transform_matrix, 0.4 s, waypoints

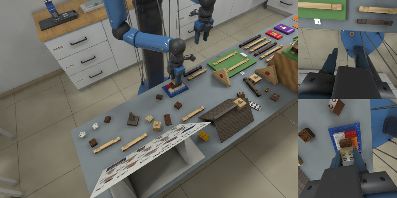R 321 -41 71, 0 -1 -100, -100 -8 0, 30. L 166 213 151, 0 0 -100, 0 -100 0, 50. Base. Camera 864 -356 750, -58 15 -80, 39 92 -11
right matrix: 0.081 -0.997 0.000 0.321 -0.997 -0.081 -0.006 -0.041 0.006 0.001 -1.000 0.071; gripper: 0.030
left matrix: 1.000 0.002 -0.001 0.166 0.002 -1.000 -0.001 0.213 -0.001 0.001 -1.000 0.151; gripper: 0.050
base: 0.000 0.000 0.000

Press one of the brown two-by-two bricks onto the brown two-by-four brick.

right matrix: 0.081 -0.997 0.000 0.321 -0.997 -0.081 -0.006 -0.042 0.006 0.001 -1.000 0.083; gripper: 0.045
left matrix: 1.000 0.002 -0.001 0.165 0.002 -1.000 -0.001 0.213 -0.001 0.001 -1.000 0.151
